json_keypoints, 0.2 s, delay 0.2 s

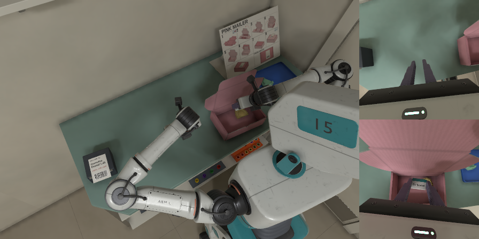R 447 -108 978, 47 -4 -88, -9 -100 -1, 49. L 391 242 1025, 31 1 -95, 3 -100 0, 24. Base. Camera -43 424 1902, 48 -21 -85, -40 -92 0
{"right": {"points": [390.2, -103.8, 1084.0, 449.7, -74.1, 978.4, 443.4, -142.4, 977.9]}, "left": {"points": [353.5, 241.0, 1139.5, 391.3, 219.9, 1025.4, 389.9, 264.1, 1025.3]}, "base": [0.0, 0.0, 0.000]}

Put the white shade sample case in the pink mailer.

{"right": {"points": [409.1, -67.9, 1029.2, 468.8, -38.3, 925.6, 470.0, -94.2, 925.4]}, "left": {"points": [353.5, 241.1, 1139.1, 391.3, 219.8, 1025.1, 389.8, 264.0, 1024.9]}}
